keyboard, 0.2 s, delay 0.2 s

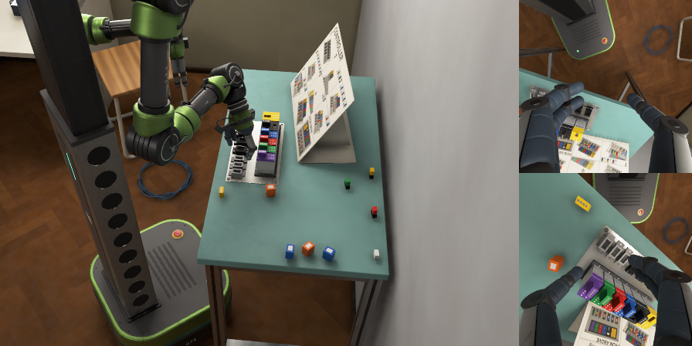R -49 1181 1212, -2 100 2, -61 -3 79, 69, tips 0 -41 145, 12 40 147, -12 50 146. L -251 1103 1469, 6 100 -5, -16 5 99, 61, tips 0 39 146, 12 -39 147, -12 -39 147. Base. Camera 1303, 0 73 68, 100 -1 0

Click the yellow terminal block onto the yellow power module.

R> a18 f20 s24 e5 j1 x6 middle 0 -4 0
